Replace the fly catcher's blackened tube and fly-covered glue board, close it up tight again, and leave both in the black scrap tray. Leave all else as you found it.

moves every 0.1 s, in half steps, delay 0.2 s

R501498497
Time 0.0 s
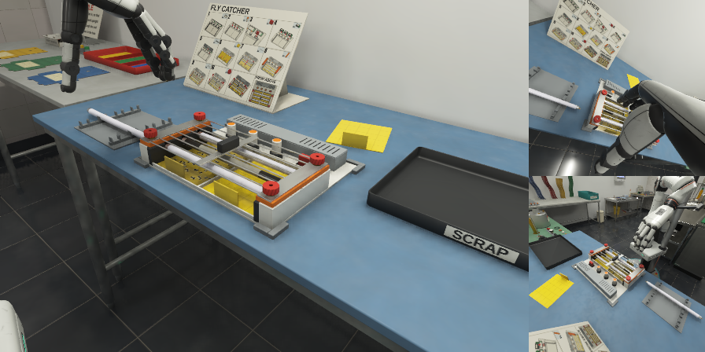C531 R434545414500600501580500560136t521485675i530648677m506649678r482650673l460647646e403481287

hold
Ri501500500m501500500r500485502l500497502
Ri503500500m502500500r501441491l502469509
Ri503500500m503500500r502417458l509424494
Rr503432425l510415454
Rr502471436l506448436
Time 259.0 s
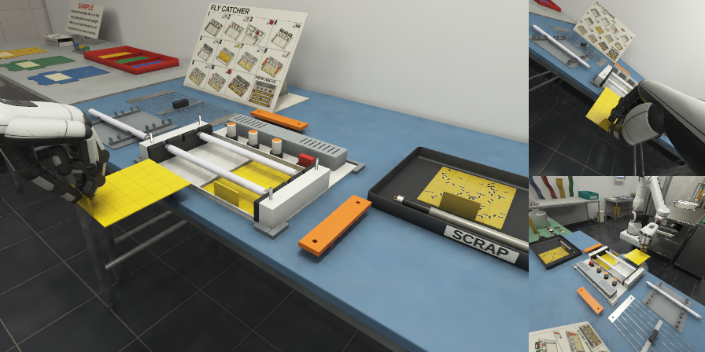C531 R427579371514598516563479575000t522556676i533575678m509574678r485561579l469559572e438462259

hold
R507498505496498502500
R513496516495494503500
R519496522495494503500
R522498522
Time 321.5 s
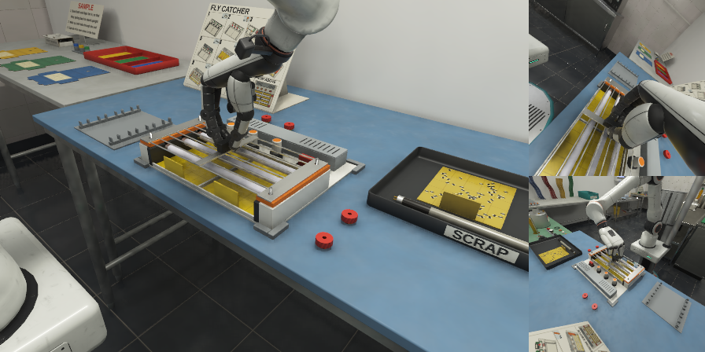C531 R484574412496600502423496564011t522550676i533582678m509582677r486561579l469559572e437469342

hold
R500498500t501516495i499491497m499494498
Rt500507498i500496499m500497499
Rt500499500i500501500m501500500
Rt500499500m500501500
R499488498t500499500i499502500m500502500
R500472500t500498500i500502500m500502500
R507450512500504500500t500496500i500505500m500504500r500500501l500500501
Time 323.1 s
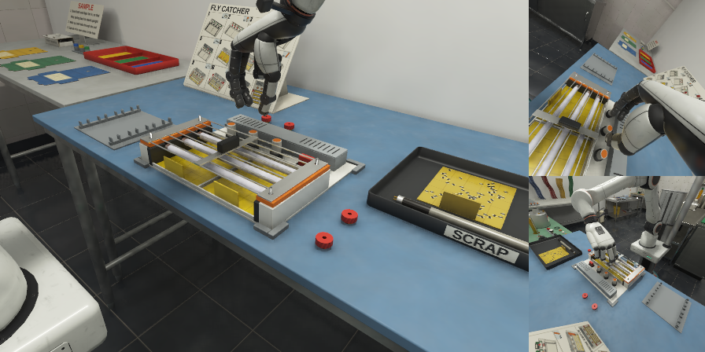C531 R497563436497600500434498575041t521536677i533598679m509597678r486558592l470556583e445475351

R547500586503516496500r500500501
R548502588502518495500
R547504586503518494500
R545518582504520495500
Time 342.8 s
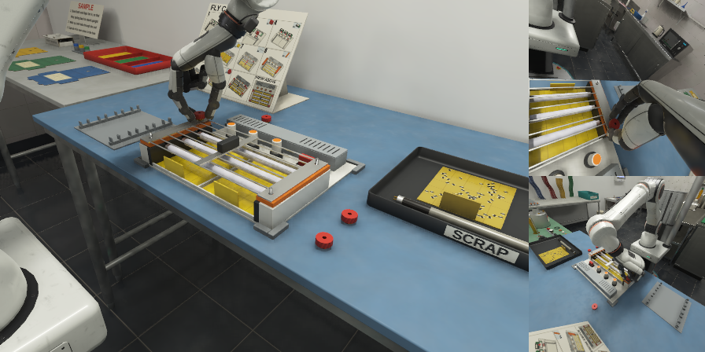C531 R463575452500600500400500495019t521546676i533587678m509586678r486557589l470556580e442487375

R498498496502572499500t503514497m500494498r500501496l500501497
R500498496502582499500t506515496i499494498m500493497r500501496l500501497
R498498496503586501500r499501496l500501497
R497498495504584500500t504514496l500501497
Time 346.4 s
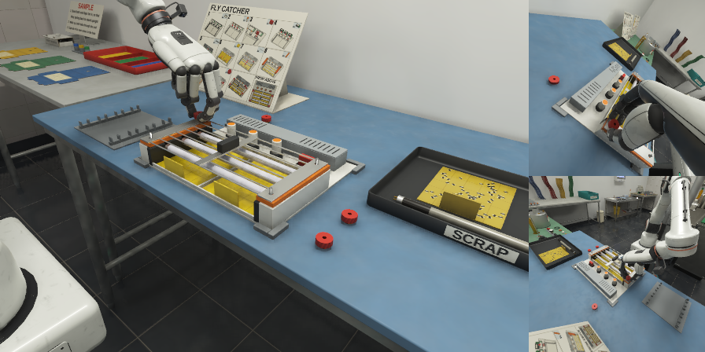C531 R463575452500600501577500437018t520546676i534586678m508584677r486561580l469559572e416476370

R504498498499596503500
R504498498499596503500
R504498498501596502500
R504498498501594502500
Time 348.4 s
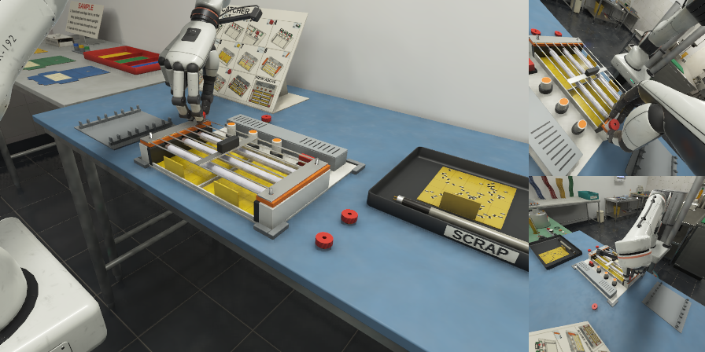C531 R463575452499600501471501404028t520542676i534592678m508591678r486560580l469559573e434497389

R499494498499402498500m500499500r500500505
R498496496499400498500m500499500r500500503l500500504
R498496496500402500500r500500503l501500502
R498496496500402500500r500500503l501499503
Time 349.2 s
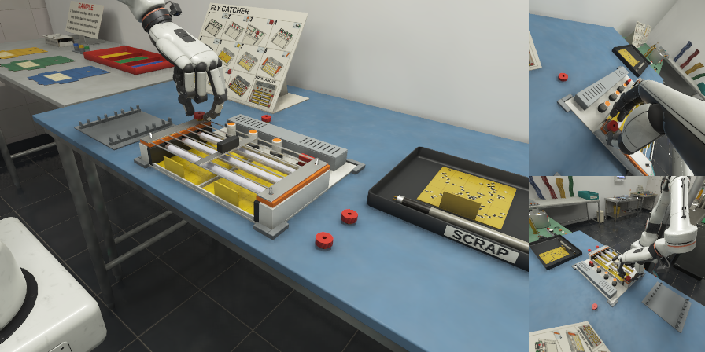C531 R463574452499600499593501464035t521538676i534594678m509595678r486557593l470556584e416474367

R497498495503402501500
R499498494504406503500
R499496494505420502500
R498496496505432502500
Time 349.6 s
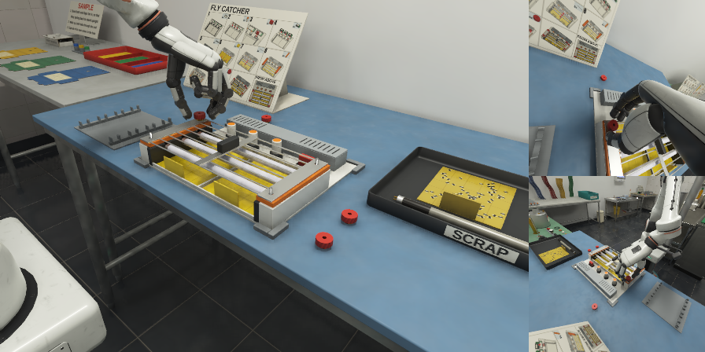C531 R463574452500600497593501537035t521538676i534594678m509595678r486558594l469556584e413466348

R499496498504446503500
R503496496503456501500
R503498496503462501500
R501498497504468503500
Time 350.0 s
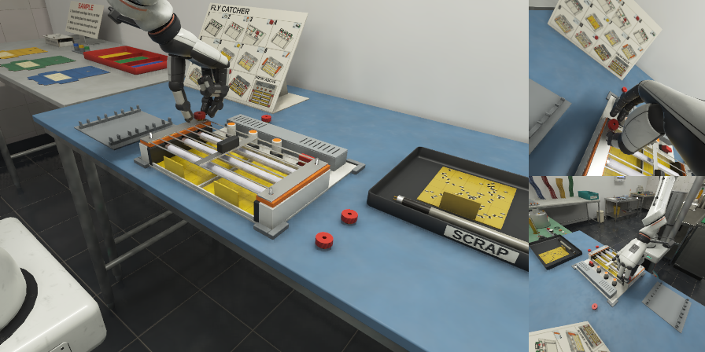C531 R463574452500600498565501576035t521538676i534594678m509595678r486558594l469556584e413463338

R502498499504472503500
R502498499501472502500
R501498497501472502500
R501498497502472504500
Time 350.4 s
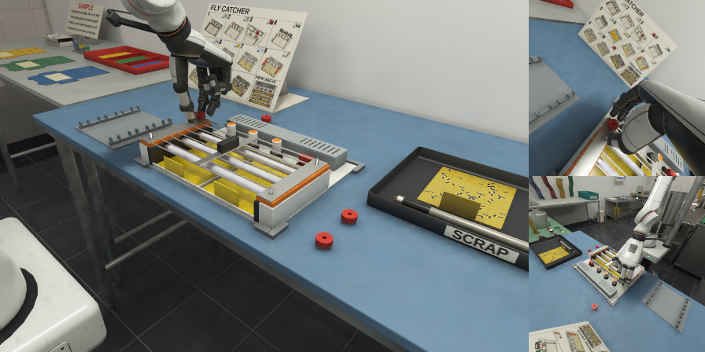C531 R463574451501600499544501590035t521538676i534594678m509595678r486558594l469556584e414463336

R501498497502472504500
R502498499501470502500
R500498500501464502500
R500498500501460502500
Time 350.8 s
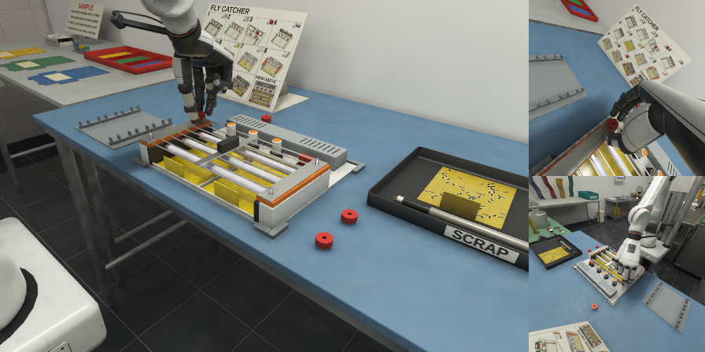C531 R463574451501600499523501597035t521538676i534594678m509595678r486558594l469556584e416463337

R500496500502454504500
R501498497502446504500
R502498499502436504500
R502500499499430503500
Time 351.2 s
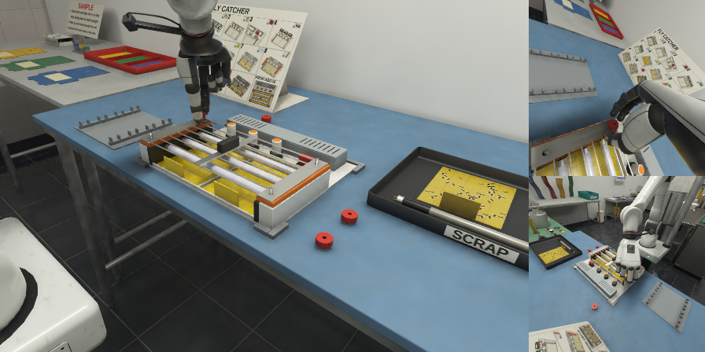C531 R463574452501600499490501599035t521538676i534594678m509595678r486558594l469556584e419464341

R502500499499420503500
R501500497497414504500
R504502498497410504500
R502504499497408504500
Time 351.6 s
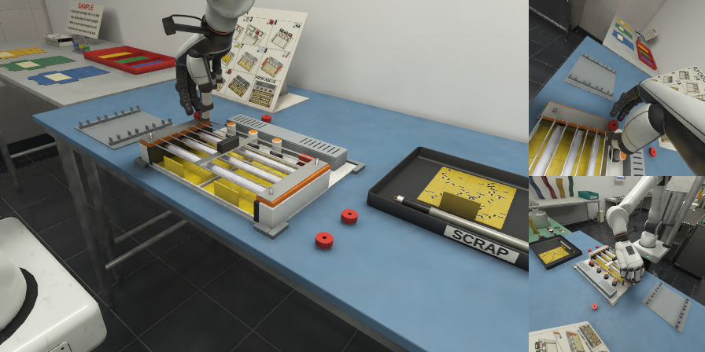C531 R463574452502600501437501578035t521538676i534594678m509595678r486558594l469556584e429469351

R501504497497412504500
R501504497495416503500
R500504500495436503500
R498504501494460501500
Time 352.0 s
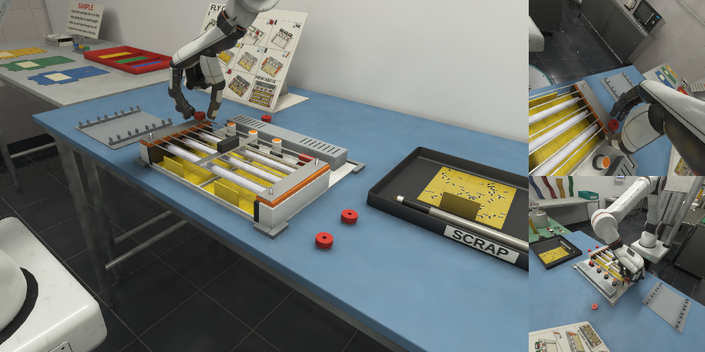C531 R464574452501600503402501521035t521538676i534594678m509595678r486558594l469556584e439479366

R501502497496480500500
hold
hold
hold
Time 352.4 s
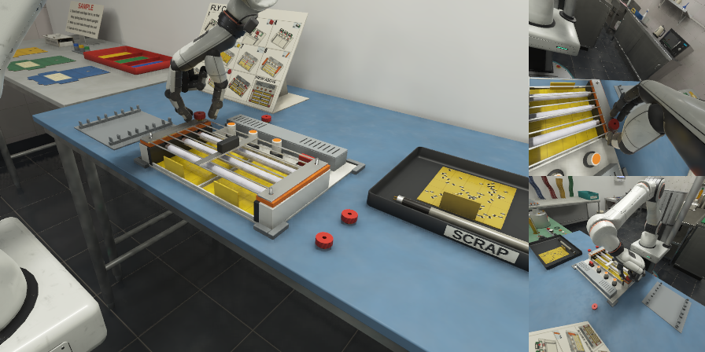C531 R463575452500600501400500493035t521538676i534594678m509595678r486558594l469556584e441486374

Rt500504500i499495500m500495500
Rt500510500m500489500
Ri500495500m500495500
Rt500504500i500495500m500495500
Rt500498500i500495500m500499500
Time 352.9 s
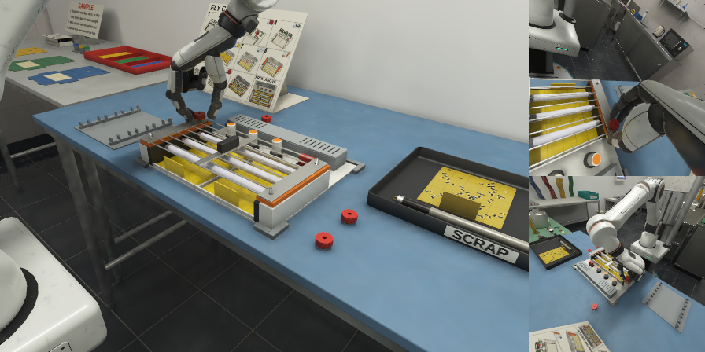C531 R463575452500600500400500493026t521543676i533591678m509590678r486558594l469556584e442487375

Rt501504499i500499500m500496499
Rt501510497i499498498m500495497r500500496l501501496
Rt501512497
R499498498500508500500i499497499r500500496l501501496
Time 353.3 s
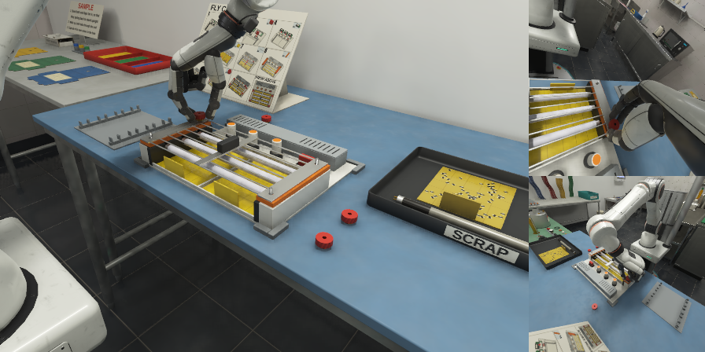C531 R463575452500600500400500493021t521545677i534587678m509586678r486558593l469556584e442487375

R498496496500524500500i500496499m499495498r500500496l501501497
R498496496500544500500r500500496l501501497
R498498496502564499500t502511497i499495499m499494498r500501496l500501497
R498498496502578499500t505513497i499495499m500493498r500501496l500501497
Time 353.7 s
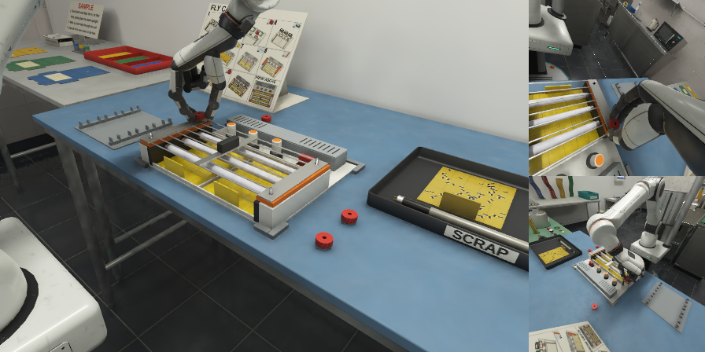C531 R464575452501600500400501506019t519547676i534587678m509586677r486558588l470557579e441486373

R497498495503584501500t508514496i499493498r500501496l500501497
R497498495503586501500t508513497i499493498r499501496l500501497
R496498493502586499500t507514496l500501497
R496498493504580498500r499502498
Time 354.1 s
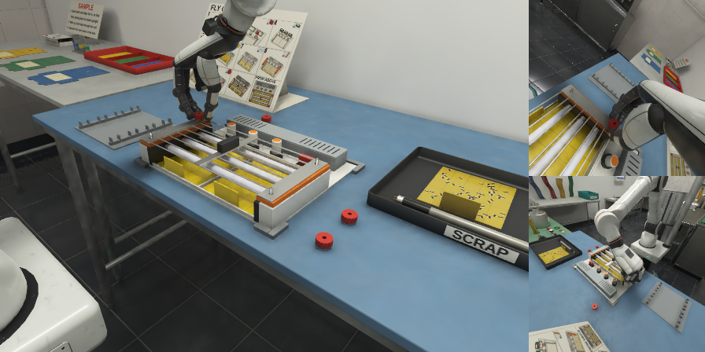C531 R464575452500600499420501559017t518548676i534587678m509584677r486559583l470559575e437476362

R494500494504574498500
R495500496504570498500
R495500496503562496500
R494500497501554497500
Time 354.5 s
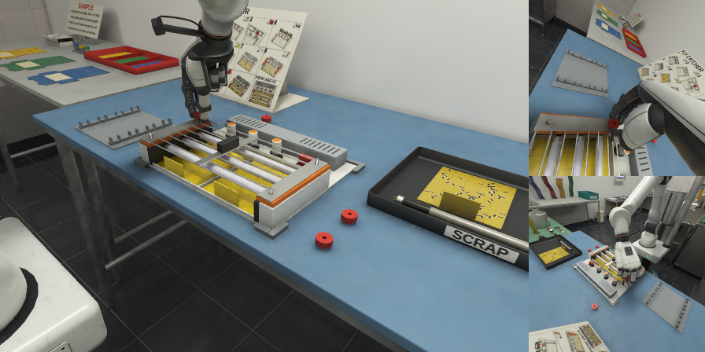C531 R464575452500600499467501594017t518548676i534587678m509585677r485560580l469560572e427468348

R495498498501546497500
R495500498501542497500
R496500497501538497500t507514496r500501499
R496500497501532497500
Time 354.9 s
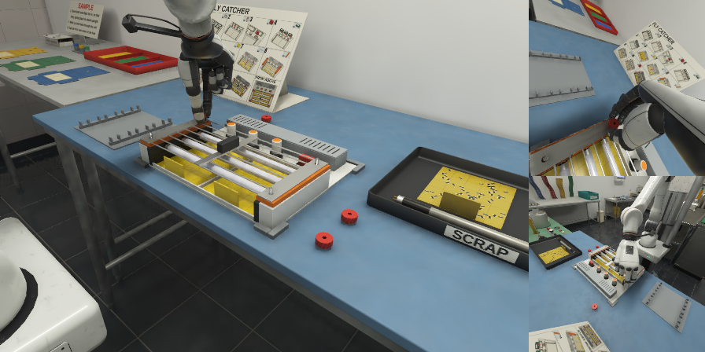C531 R464575451500600499506501600017t520548676i534588678m509584677r485560580l469560572e419464341

R495500498500528500500
R495500498500526500500i498491497
R497500499499526498500
R497500499499524498500
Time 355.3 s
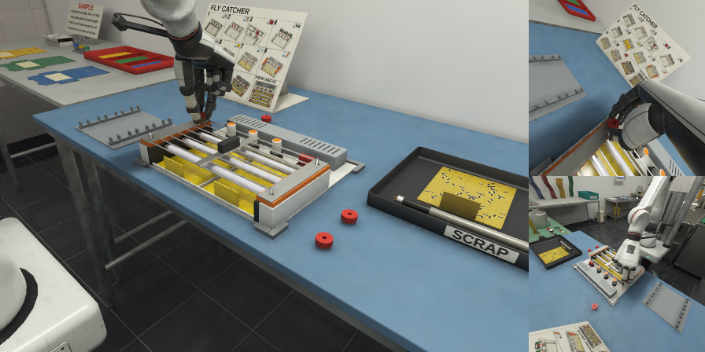C531 R463575451499600500530501595017t520548676i535588678m509584677r486561580l469560572e416463338

R497500499499524498500
R499500498499526498500
R502500499499528498500
R502500499498530496500
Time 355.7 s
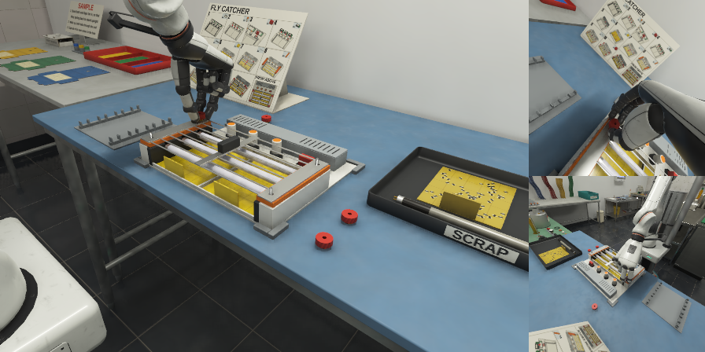C531 R463575451499600500547501588017t519548676i536587678m508585678r486561580l469560572e415463337

R504500498498532496500t509513497
R504500498499538498500
R502500499499546498500t506513496i498496499m500493497
R502500499499556498500
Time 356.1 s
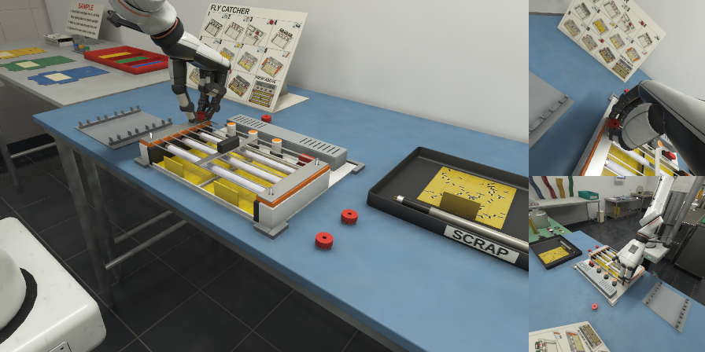C531 R463575452500600500565500576017t523548676i534585677m509586678r486561580l469560572e413463337

R500498500499568498500t501514496m500495498
R501498502499578498500
R503498501497584499500t499513496
R503498501497586499500
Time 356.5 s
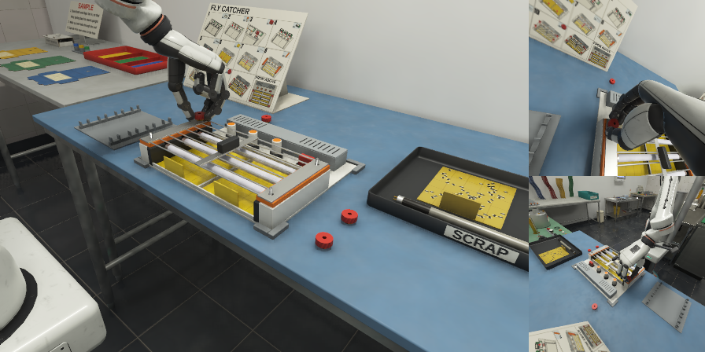C531 R463575451499600501592501540017t525547676i534586678m509585677r486561580l469560572e413464342

R503498501496588497500
R503498501496590497500t499514496
R504498500497592499500
R504498498498592501500
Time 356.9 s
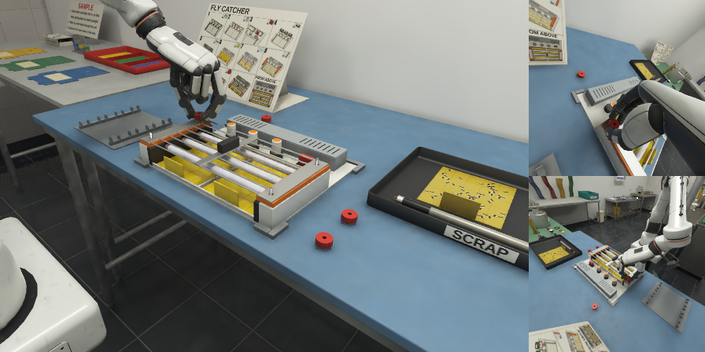C531 R463575452500600501597500475017t523547676i534585677m509585677r486561580l469560572e414469358

R504498498498592501500
R504498498498596501500
R504498498499598503500
R503498496499598503500
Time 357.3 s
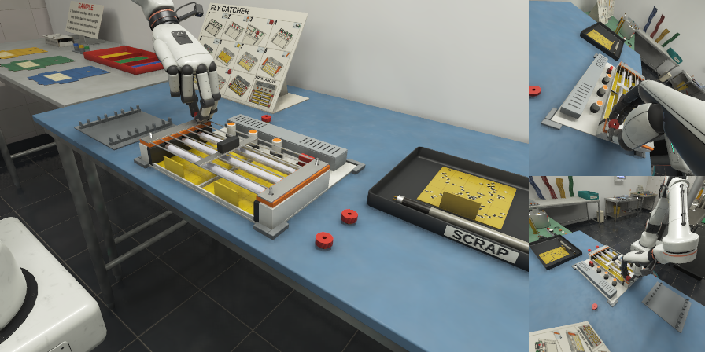C531 R463575452501600501558500418017t521547676i534585677m509585678r486561580l469560572e418481377

R503498496499598503500
R503498496501598502500
R503498496501590502500
R501498497501578502500
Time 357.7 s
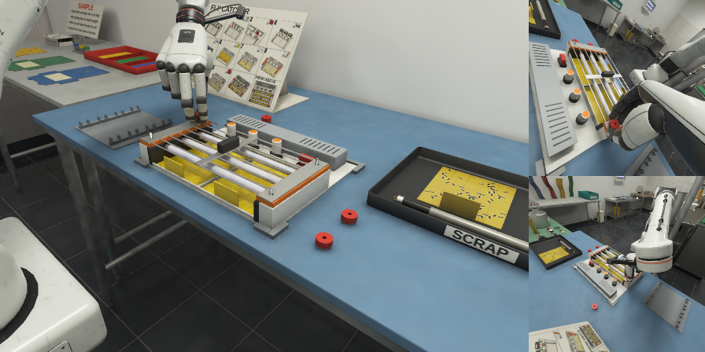C531 R463575452501600500487500401017t521547676i534585677m509586678r486561580l469560572e428494388

R501498497502554504500t501514496i500497499
R501498497502530504500
R501496497502512504500
hold
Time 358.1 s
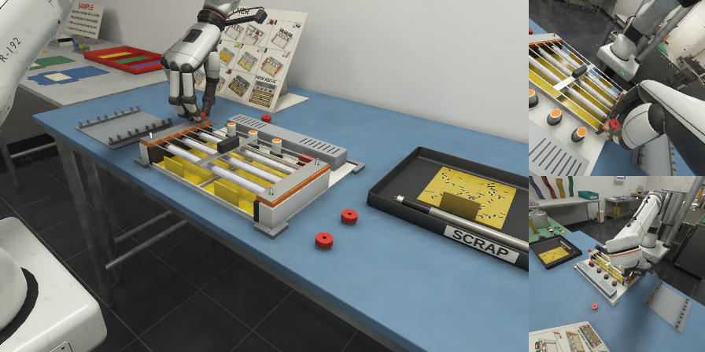C531 R463575452501600500441500420017t520547676i534585677m509586678r486561580l469560572e437498389

Rt501511497i499498499
R498498496502500499500t501508498i499499499m500495498
hold
hold
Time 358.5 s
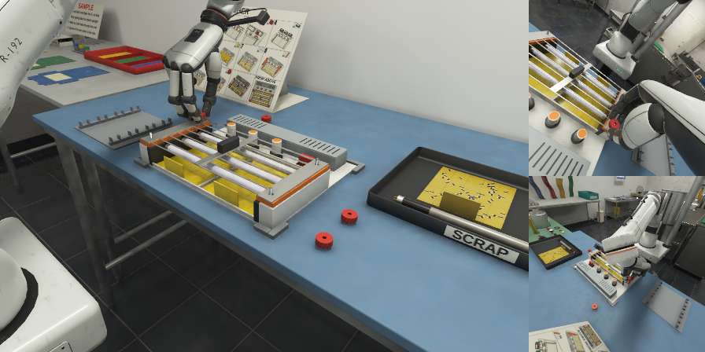C531 R464575452500600500438500421017t520548676i534586677m509586678r486561580l469560572e438498388

hold
Rt501505499i500499500m500497499
Rt500501500i500499500m500499500
Rt500499500i500501500m500501500
R501498497500498500500t500499500i500502500m500502500
R501496497500482500500t500498500i500503500m500503500
R501496497500464500500t500498500i500503500m500503500
R499494498500438500500t500494500i500506501m500507500r500499502l500499502
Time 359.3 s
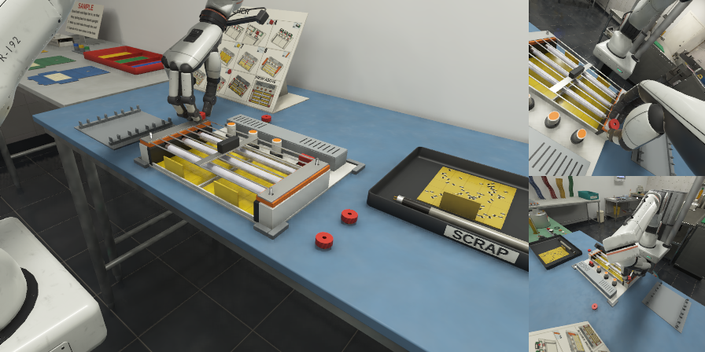C531 R463575452500600500439500421021t520545677i534587677m509588678r486561580l469560572e437498388

R499494498500414500500t501494500m500505500r500499505l501497507
R496492497500404500500r500498505l501498505
R500492496499404498500r500498509l501498508
R500494496499402498500
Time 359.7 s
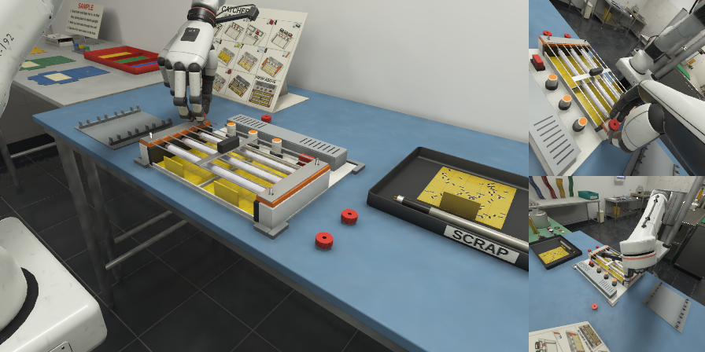C531 R463575452499600501479501402033t520540677i534593678m509594678r486560582l469558575e431496389

R498496496499400498500r500499507l501499505
R499496498499402498500r500500503
R501496497501404497500r500500502l500500502
R498496496502402499500l500500501
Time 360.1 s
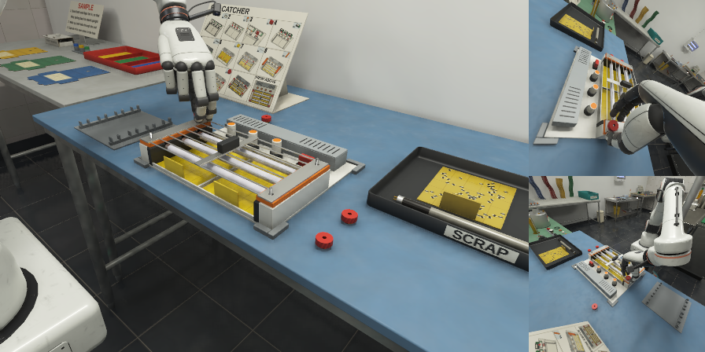C531 R463574452498600500551501414035t521538677i534594678m509595678r486558592l470556583e421484380

R497496495502404499500
R498496496502402499500
R498498496502404499500
R500498496503406501500
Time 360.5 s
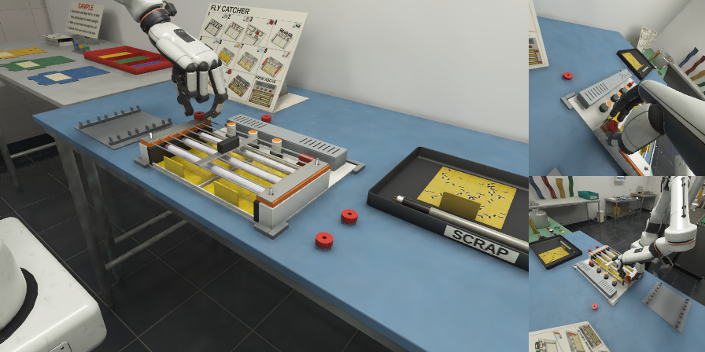C531 R463574452499600499596501471035t521538677i534594678m509595678r486558593l470556585e415471363

R500496496504408503500
R500496496504418503500
R500496496505430502500
R500496496505444502500
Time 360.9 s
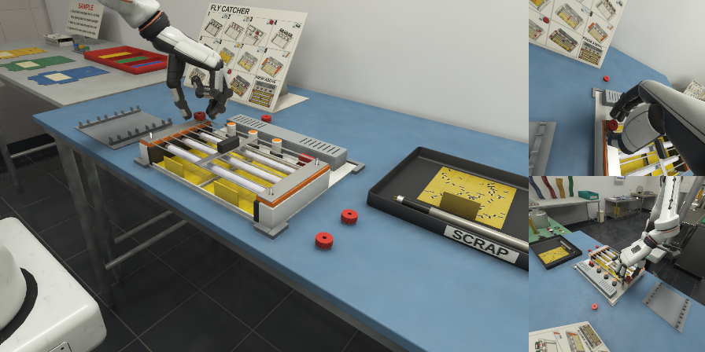C531 R463574452499600497591502542035t521538677i534594678m509595678r486558593l470556585e413465344

R501496497504454500500
R502498499503462501500
R504498498502468504500
R503496496504472503500
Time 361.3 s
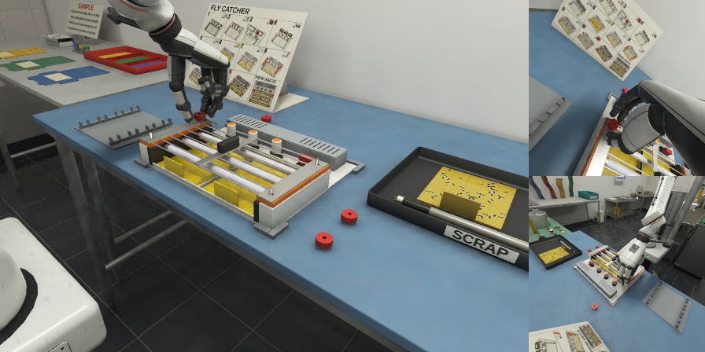C531 R463574452501600498563501578035t521538677i534594678m509595678r486558593l470556585e413463337

R501496497504474503500
R501498497501474502500
R502498499501472502500
R502498499501470502500
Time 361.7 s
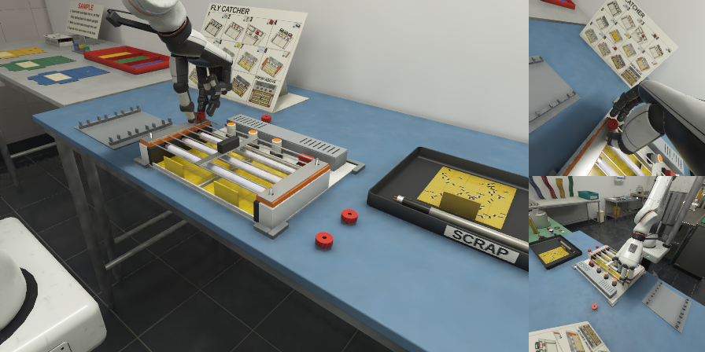C531 R463574451501600499543501590035t521538677i534594678m509595678r486558593l470556585e414463336

R502498499501470502500
R502498499502466504500
R502498499502462504500
R502498499502456504500
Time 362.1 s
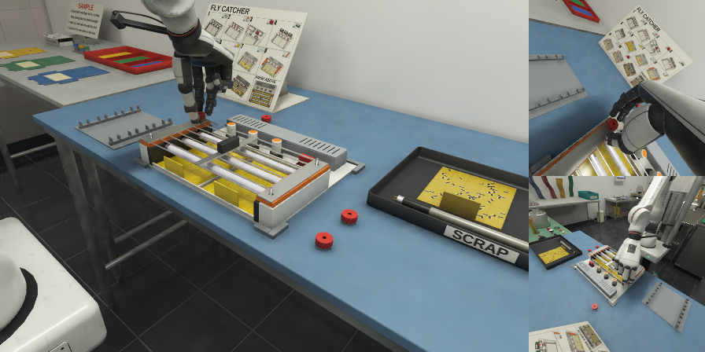C531 R463574451501600499521501598035t521538677i534594678m509595678r486558593l470556585e416463338

R502498499501450502500
R500498500501442502500
R499498498500432504500
R502498499500424504500
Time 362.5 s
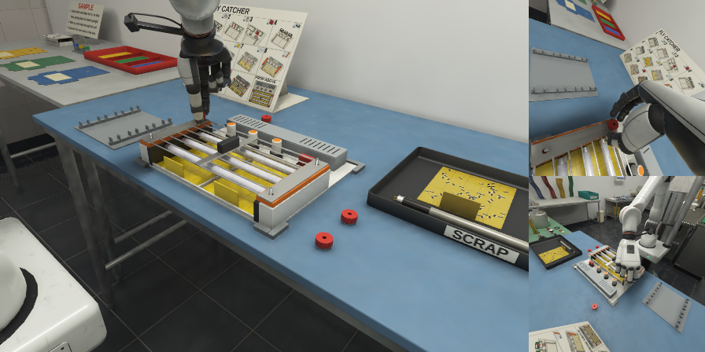C531 R463574451502600499488501599035t521538677i534594678m509595678r486558593l470556585e421465342

R504498498500418504500
R504502498499410503500
R502504499497410504500
R500504500496410505500
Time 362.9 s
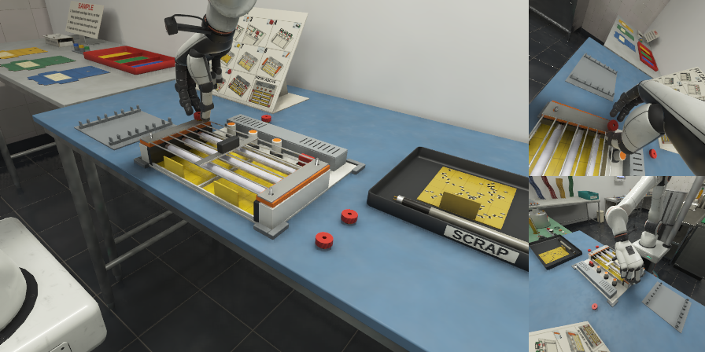C531 R463574452502600501435501576035t521538677i534594678m509595678r486558593l470556585e430470353

R502504499496416502500
R502504499496438502500
R500502500495462503500
R499502498496480500500
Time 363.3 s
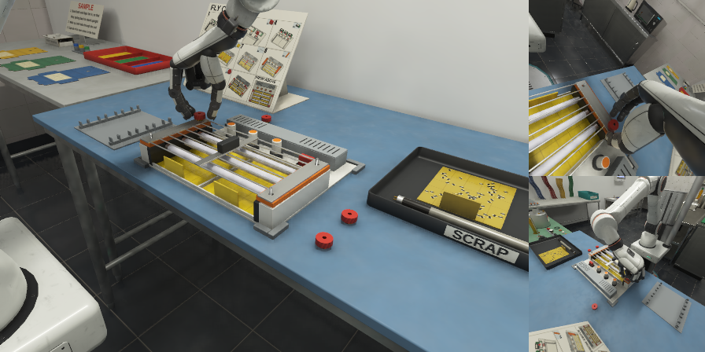C531 R464575452501600502402501519035t521538677i534594678m509595678r486558593l470556585e440481368

hold
R501498497i499501500
hold
Rt500502500i500497500m500497500
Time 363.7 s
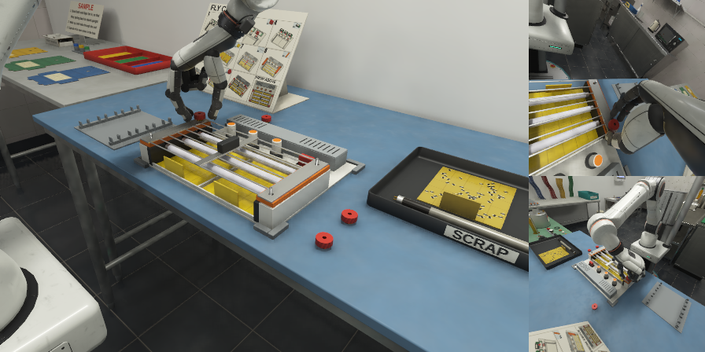C531 R463575452501600501400501500035t521538677i534594678m509595678r486558593l470556585e441485373

Rt500508500i500491500m500492500
Rt500512500i500488500m500487500
Rt500512500i500489500m500489500
Rt500499500i500498499m500498499
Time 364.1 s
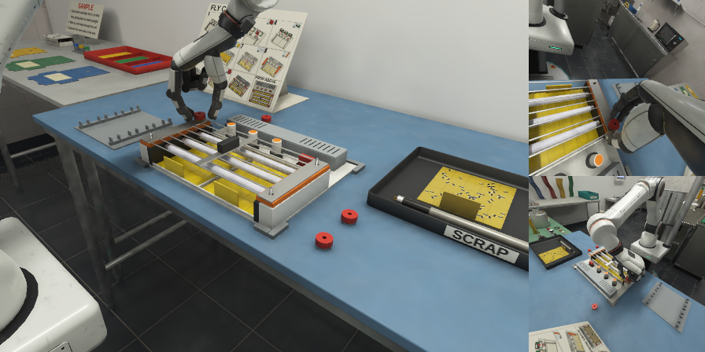C531 R464575452501600500400501500029t521541677i534591678m509591678r486558593l470556585e441486373

Rt501507497i499496498m500497497r500500499l501500499
Rt502516494i498492496m499493495r500500496l501500496
Rt502523492i498488496m499489495
R499498498500502500500t503521493r500500496l501501496
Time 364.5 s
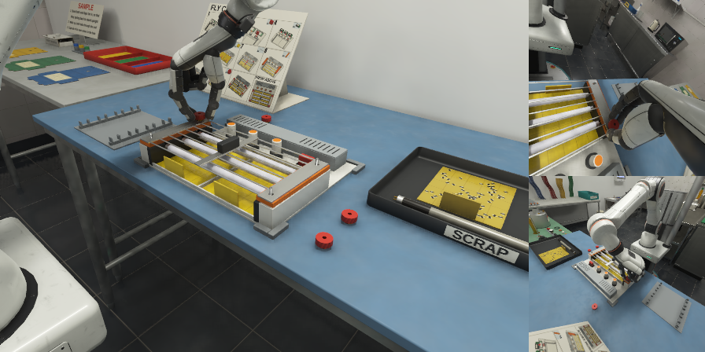C531 R463575452501600500400501500020t521545677i534586678m509586678r486558593l470556585e441486373

R499498498500516500500r500500496l501501496
R499498498500536500500r500501496
R500498496501558502500r500501496l500501497
R500498496503576501500r500501496l500501497
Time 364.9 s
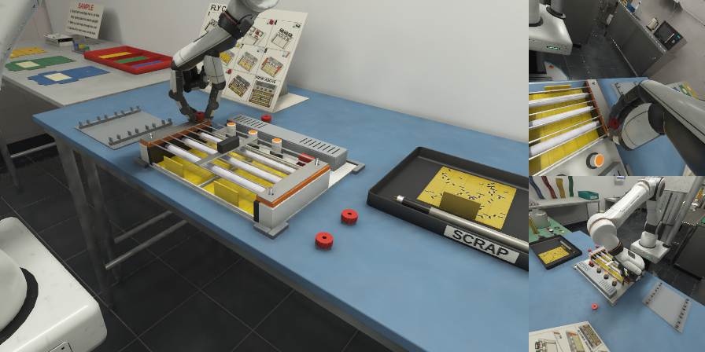C531 R464575452501600500400501505017t520547676i535585678m508585678r486557588l470557579e441485372

R498498496502586499500
R498498496502590499500r499501496l500501497
R498498496504584498500
R497498495504582498500
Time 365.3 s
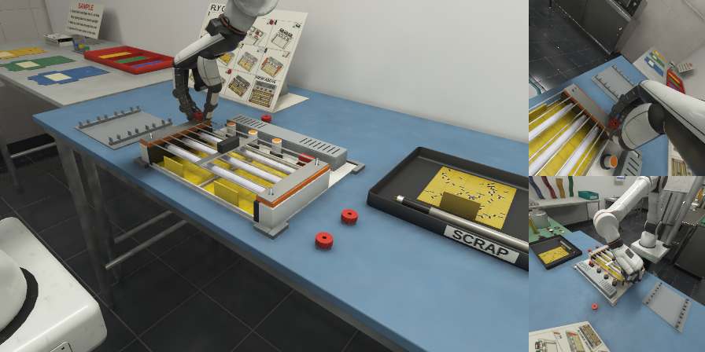C531 R464575452500600498417501555016t521547676i535585678m508584677r486558583l470558575e436476361

R498498496503576496500i497488496r500502498l500501499
R498500496503570496500
R498498496503562496500
R498498496503554496500
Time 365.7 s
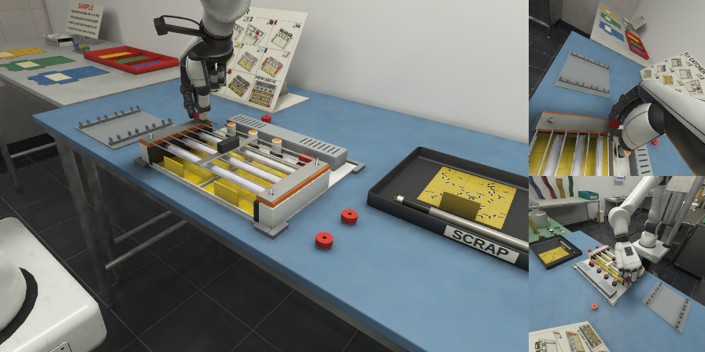C531 R463575452499600498464501593016t520547676i535585678m508585677r486559580l469559573e426467348

R498498496503546496500
R498498496501540497500
R499498498499536498500
R499500498499532498500
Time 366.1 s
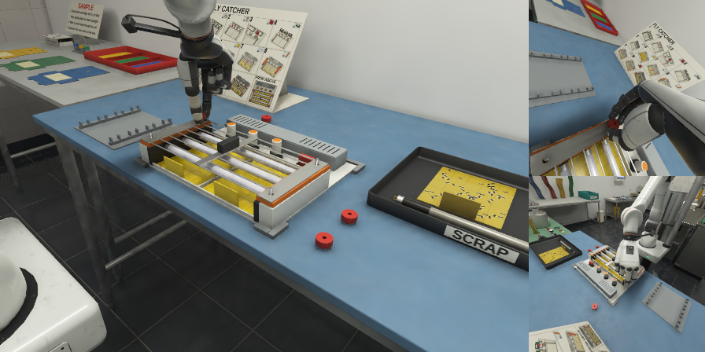C531 R463575452499600500506500600016t521547676i534585678m508584677r486561579l469560572e419464340

R499498498500528496500
R501498497500526496500
R501498497499524498500
R501498497499524498500
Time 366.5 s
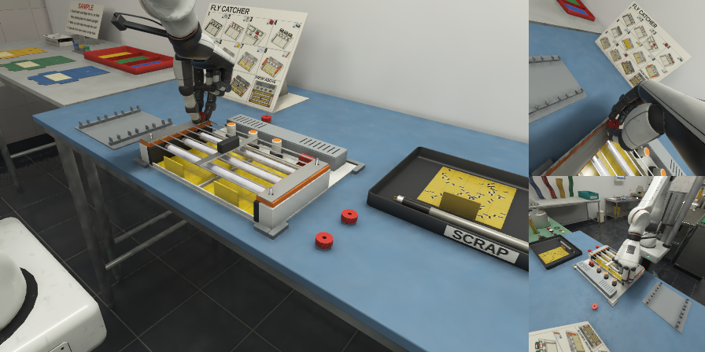C531 R463575452499600500531501595016t521547676i534585678m508584677r486561579l469560572e416463338

R501498497499526498500
R503498496499526498500
R504498498499522498500
R501498497500494500500t507520494
